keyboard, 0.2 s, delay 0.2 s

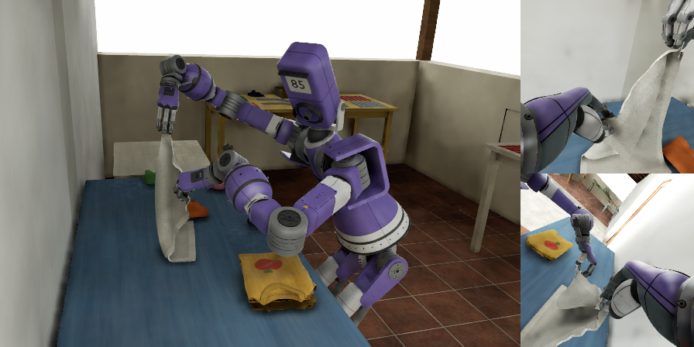R -285 375 1497, -13 99 -7, 12 -6 -99, 0, tips 17 41 123, 23 56 125, 4 56 126, -13 50 122. L -206 540 1367, -23 75 61, 96 9 26, 0, tips 16 -44 123, 27 -52 125, 4 -54 125, -13 -49 122. Base. Camera 1560, 1 32 95, 100 -5 0

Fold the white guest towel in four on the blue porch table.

R> a1 f1 w3 i1 x1 L> r17 s13 k6 q1 index 0 1 -1
